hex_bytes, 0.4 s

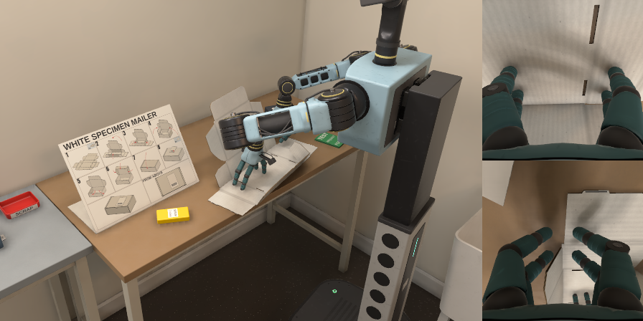R 167 963 1715, -9 98 -15, 83 -1 -56, 25, tips 19 -21 131, 19 21 131, -19 21 131, -19 -21 131. L 41 975 1439, -10 99 8, -61 0 -79, 112, tips 19 67 131, 19 -67 131, -19 -66 131, -19 66 131. Base. Camera 991, 0 53 85, 100 -1 0

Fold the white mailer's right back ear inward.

6E9A268348CB8787E3C678008008008008008008008008008008008008048017FE8008008001818057F17ED800813804800800800800800800800800800
